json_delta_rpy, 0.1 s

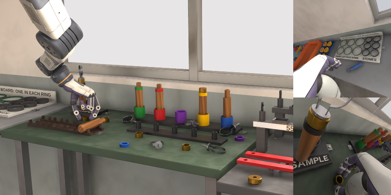R 611 -407 817, -1 0 -100, -9 -100 0, 25, tips 15 27 124, 24 68 125, 6 67 125, -10 40 66, -21 39 60. L 610 -5 1147, 0 0 -100, -100 0 0, 96, tips 15 12 123, 21 -106 124, 4 -106 125, -13 -107 122, -28 -104 102. Base. Camera -955 -277 1220, 95 -21 -22, -23 -97 -3

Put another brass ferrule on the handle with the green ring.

{"right": {"position": {"x": -0.2, "y": 0.0, "z": -0.8}, "grip": 0.19, "thumb": {"thumb_x": 0.0, "thumb_y": 1.3, "thumb_z": 0.0}, "index": {"index_x": 0.0, "index_y": -1.5, "index_z": 0.0}, "middle": {"middle_x": 0.0, "middle_y": -1.9, "middle_z": 0.0}}}
